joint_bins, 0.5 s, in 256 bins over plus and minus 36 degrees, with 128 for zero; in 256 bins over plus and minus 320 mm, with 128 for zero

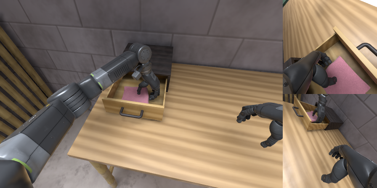R joints 69 85 -61 133 79 -60 22, 379 -279 162, -1 0 -100, 88 48 0, 73, tips 15 3 124, 21 90 125, 4 91 125, -12 91 122, -27 91 109. L joints 71 15 -58 62 71 -91 -51, 562 94 58, 0 37 -93, 0 93 37, 49, tips 15 -15 124, 21 -79 125, 4 -78 125, -12 -78 122, -28 -80 109. Torso joints 266. Base. Head 11 43. Camera 104 14 556, 67 15 -73, 20 -98 -1

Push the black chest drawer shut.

128 128 128 128 128 128 128 193 128 128 128 128 128 128 128 128 128 128 128 128 128 128 128 126 134 133 133 141 136 125 125 128 128 128 128 128 128 128 128 128 128 128 128 128 128 128 128 128 128 128 128 128
